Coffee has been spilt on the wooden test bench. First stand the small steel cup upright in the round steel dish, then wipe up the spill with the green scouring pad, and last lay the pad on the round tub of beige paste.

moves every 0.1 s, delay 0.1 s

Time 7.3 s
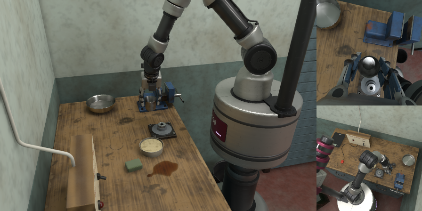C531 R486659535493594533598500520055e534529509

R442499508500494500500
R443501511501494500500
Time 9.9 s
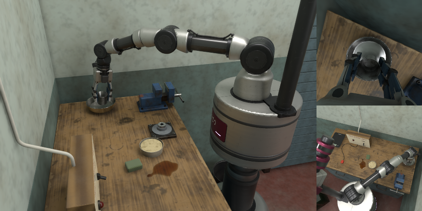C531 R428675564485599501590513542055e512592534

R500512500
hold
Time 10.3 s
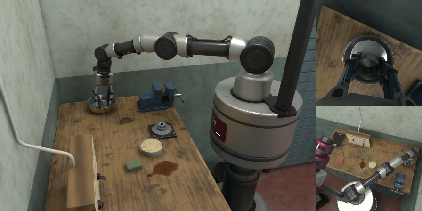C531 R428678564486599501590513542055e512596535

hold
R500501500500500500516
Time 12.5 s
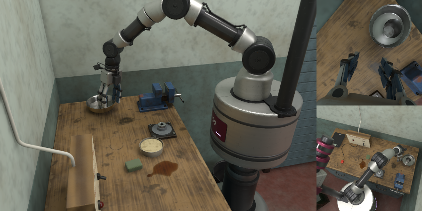C531 R446663530485599499560509579068e519550517

R522505448501480499500
R522505448501479499500
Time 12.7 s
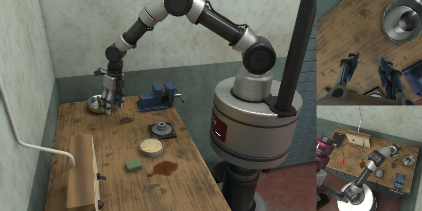C531 R450664519486599499548508587068e521546512

R522506448502479500500
R521506448502480500500
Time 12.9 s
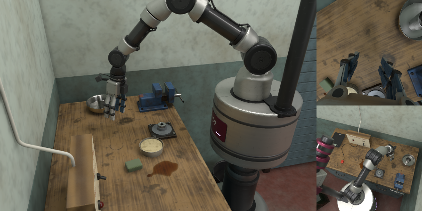C531 R455665509486599498535507594068e522543507

R522506448501480500497
R521505449501480500497
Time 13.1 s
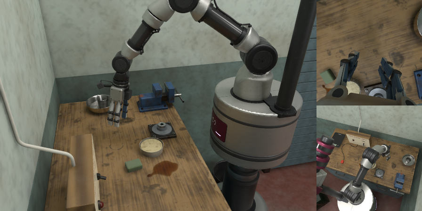C531 R459667498486599497521506598068e523542501

R522506449502479500500
R522505448502479500500
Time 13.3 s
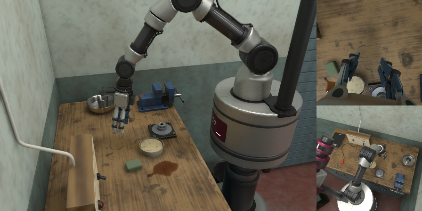C531 R464668488486599497506504600065e524540495

R521505448501479500500
R521505449501480500500
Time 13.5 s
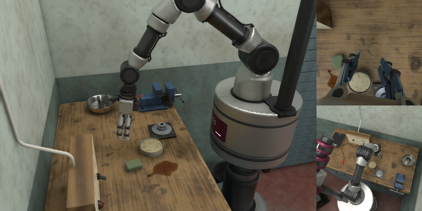C531 R468669477486599496492503600065e526539489

R522506449501480500500
R520506453501482500500
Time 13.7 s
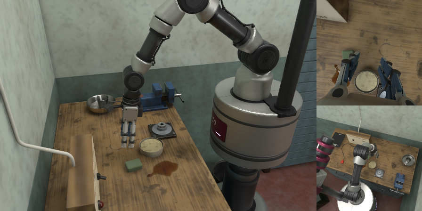C531 R473670467487599496478501597065e527539483

R517505459501484500500
R512503470501488500500
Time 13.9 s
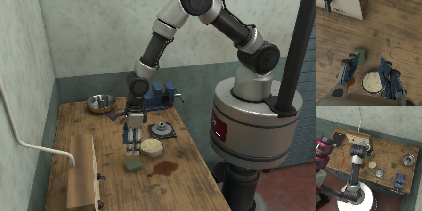C531 R477671458487599495467500594065e529540478

R508502481500492500500
R504501492
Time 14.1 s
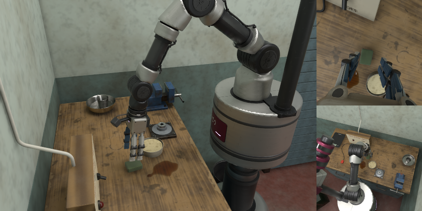C531 R479671454487599495461500592065e530540475

hold
R500500500500500500500
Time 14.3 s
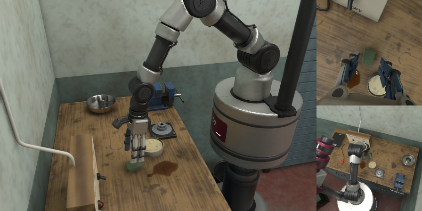C531 R479672453487599494460500592065e530540475

hold
hold
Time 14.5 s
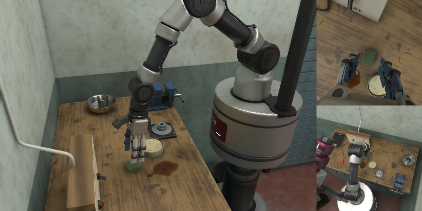C531 R479672453487599495460500592065e530540475

hold
R499505499500500500497
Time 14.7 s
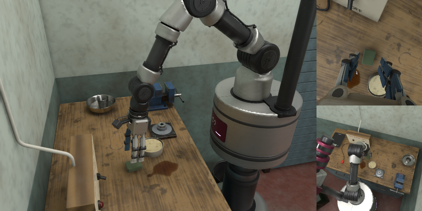C531 R479671454487599495460500592065e530540475

R499512499
R498521499500500500493
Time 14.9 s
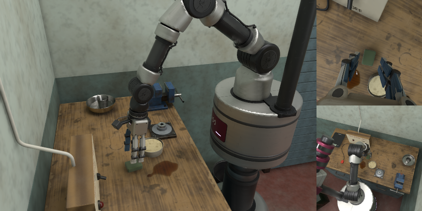C531 R479674453487599495460500592062e529542474

R497526499500500500494
R497524499
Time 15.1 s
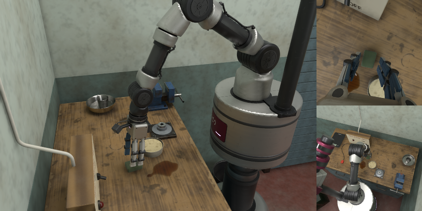C531 R478679453487599495460500592056e526545473

R498517499
R499508500
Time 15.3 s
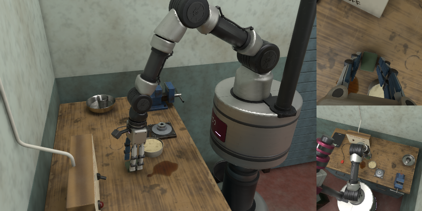C531 R478683453488599495460500592056e524548473

R500503500
hold
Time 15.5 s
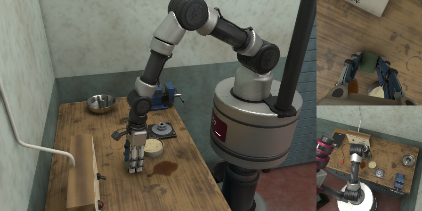C531 R478683453487599495460500592056e524549473

R500500500500500500471
hold
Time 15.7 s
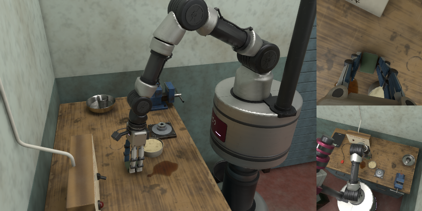C531 R478683453487599495460500592055e524549473

hold
hold
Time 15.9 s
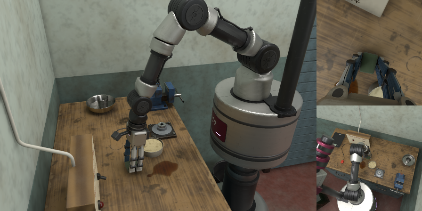C531 R478683453487599495460500592043e524549473

hold
hold
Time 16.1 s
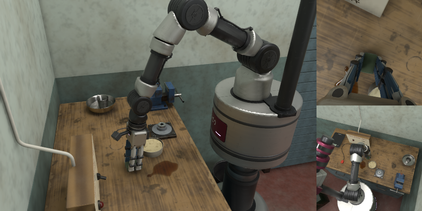C531 R478683453487599495460500592031e524549473

hold
hold
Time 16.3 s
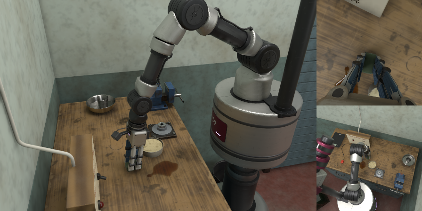C531 R478683453487599495460500592029e524549473

hold
R500501500500500500496
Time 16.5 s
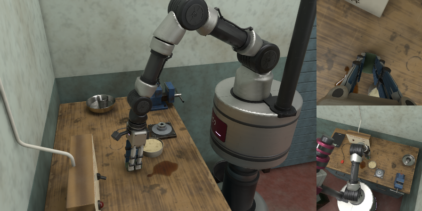C531 R478683453487599495460500592029e524549473

hold
hold
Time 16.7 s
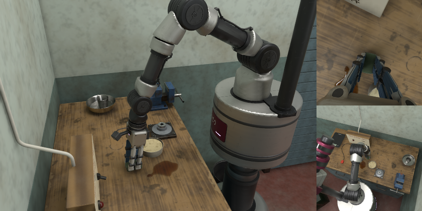C531 R478683453487599495460500592028e524549473

hold
hold
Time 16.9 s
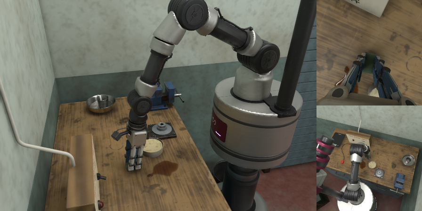C531 R478683453487599495460500592028e524549473

R500494500
R501488499500501500500
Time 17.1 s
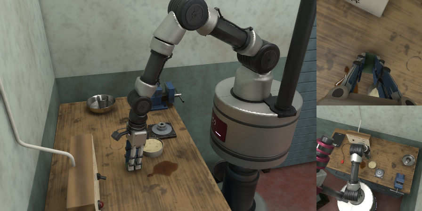C531 R478683453487599495460500592028e524548473

R504486496500508500500
R507488492500515499500
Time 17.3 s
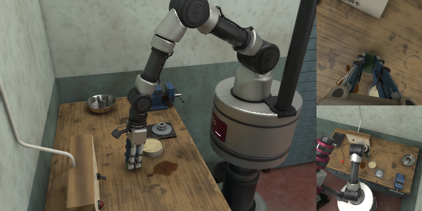C531 R478680452487599495463500593027e526546473

R509493490500518499500
R510498490500519499500
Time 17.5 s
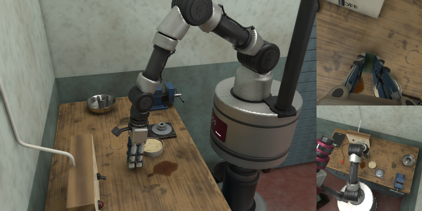C531 R480678450487599497476500597027e528545471

R511500490500520499500
R511500490500520499500
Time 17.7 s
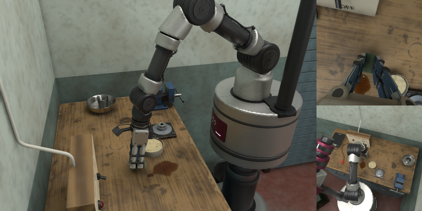C531 R482678448488599499489500599027e529544469

R511500489500520499500
R511501490500520499500
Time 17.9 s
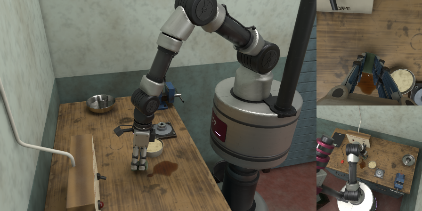C531 R485678446488599500504500600027e530544467

R510501490500520500500
R510501490500520500500
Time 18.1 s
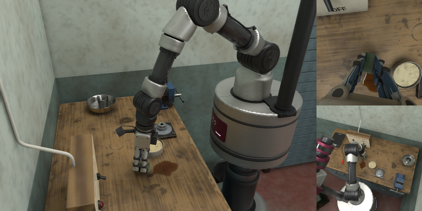C531 R487678444488599502517500598027e531544465

R511500489500521500500
R511500489500520500500
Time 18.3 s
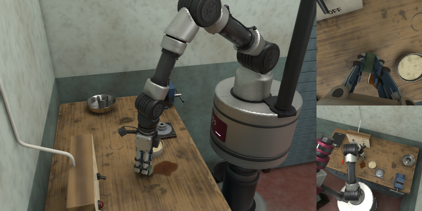C531 R489678442489599504532500595027e532544463

R511501490500520501500
R510502490500520501500
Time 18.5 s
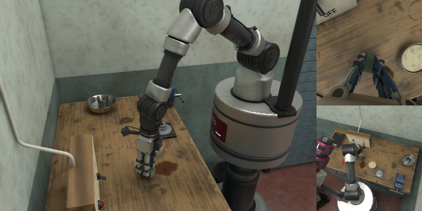C531 R491678440489599506545500589027e534544461

R510506490500519501500
R508510491501517501500
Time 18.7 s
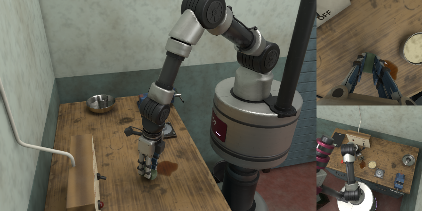C531 R493679438489599507556500583027e535545459

R506513495501510500500
R502513498500504500500
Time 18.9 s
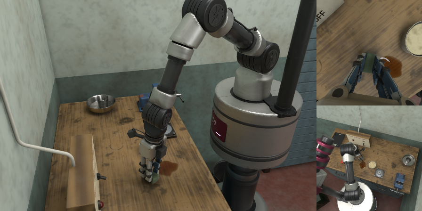C531 R495682437489599509563499577027e535547456

R500508500
hold
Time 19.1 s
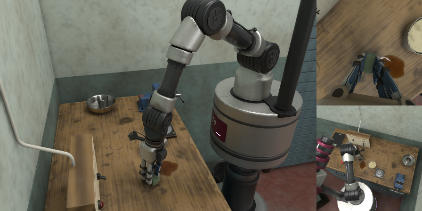C531 R495683437489599509564500577028e534549456

hold
R500502500
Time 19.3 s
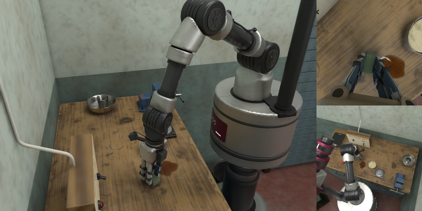C531 R495683437489599509564500577028e534549456

hold
R503502502
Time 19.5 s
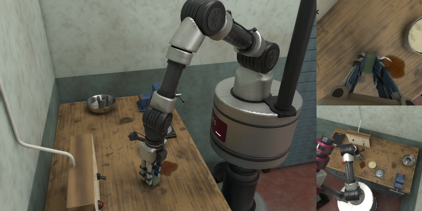C531 R495684437489599509564500577028e534549456

R507501504
R515501509
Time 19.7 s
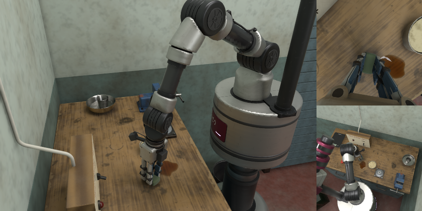C531 R496684437489599509564500577028e534548456

R523501514
R529501517
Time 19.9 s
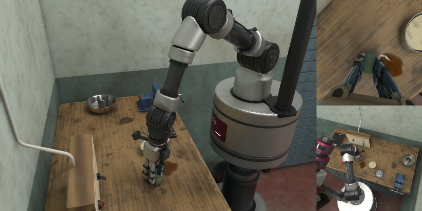C531 R500684440489599509564501577028e535546457

R531501518
R531501518
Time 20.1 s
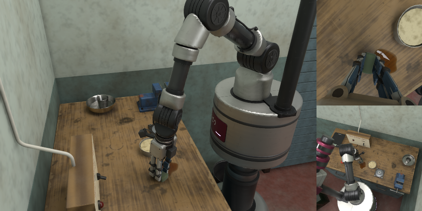C531 R506684443489599509564501577028e537544457

R531501518
R531501519
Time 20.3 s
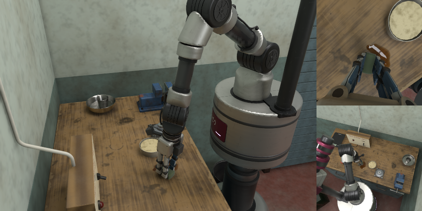C531 R512684447489599509564501577028e539542457

R530501518
R522501520500500499500
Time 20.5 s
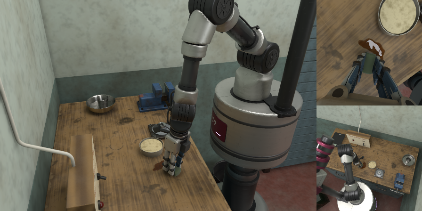C531 R517684451489599509564501577028e540540458

R508501525
R494501527
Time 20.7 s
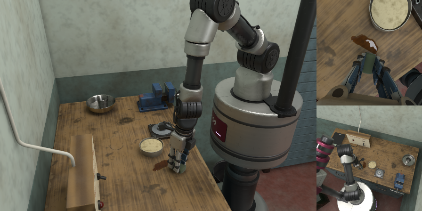C531 R520684455489599508564501577028e539539460

R484502523
R479502512
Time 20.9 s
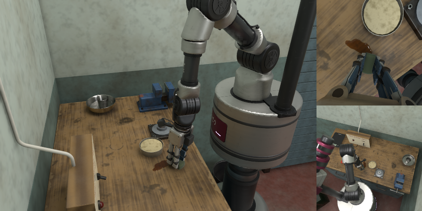C531 R517684460489599508564501577028e537539464

R475501499
R472500488
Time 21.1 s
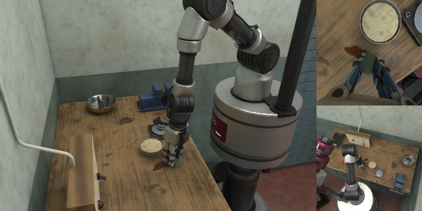C531 R512684461490599508564500577028e535540465

R470500482
R470500481
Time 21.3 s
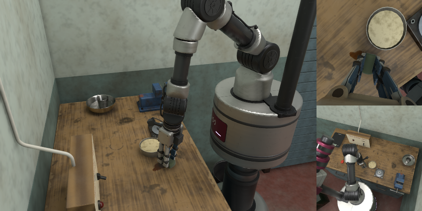C531 R507684458490599509564500577028e534542465

R469500481
R469500481
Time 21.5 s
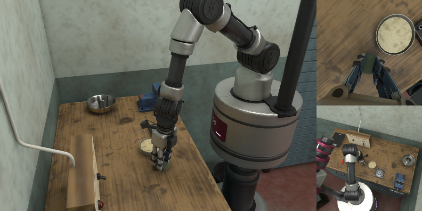C531 R501684454490599509564500577028e533544464

R469501482
R474501485
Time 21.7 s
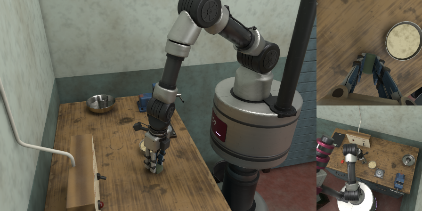C531 R495684450490599509564499577028e531546463

R480500489
R488500493
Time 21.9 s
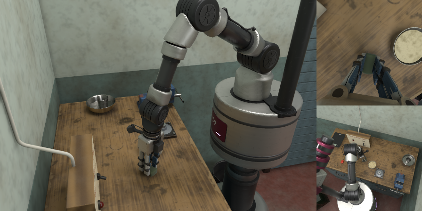C531 R490684447490599509564499577028e530548462

hold
R499501499
